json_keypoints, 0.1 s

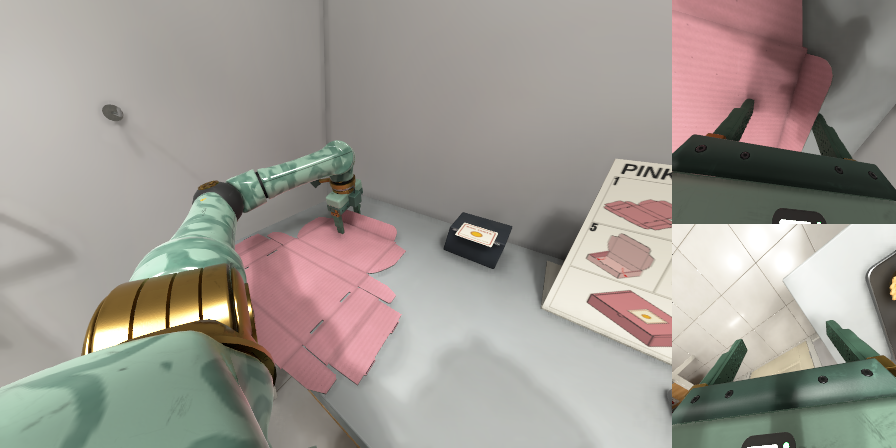R 571 -401 93, 0 0 -100, 0 100 0, 110. L 498 605 27, 24 12 -96, 86 43 26, 79. Base. Head 65 31. Camera 204 80 369, 37 78 -51, 90 -43 0
{"right": {"points": [571.3, -400.9, 213.3, 571.3, -465.8, 93.2, 571.3, -335.8, 93.4]}, "left": {"points": [469.6, 590.9, 142.7, 540.7, 626.5, 40.0, 455.1, 583.4, 13.9]}, "base": [0.0, 0.0, 0.000], "head": [1.128, 0.535]}

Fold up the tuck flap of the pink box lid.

{"right": {"points": [572.1, -399.8, 213.4, 572.0, -464.8, 93.4, 572.0, -334.8, 93.4]}, "left": {"points": [458.2, 584.2, 131.6, 534.0, 622.2, 34.5, 454.6, 582.3, 2.7]}}
